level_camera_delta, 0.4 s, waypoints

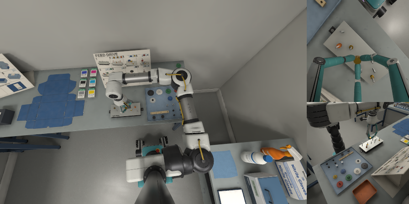R -208 883 293, 1 100 0, -94 1 -34, 13, tips 0 -15 199, 11 6 199, -11 6 199. Base. Camera 1788, 0 93 36, 100 0 0

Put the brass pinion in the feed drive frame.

R472537489500500501487t500505498i495495497m508495498 B500500500
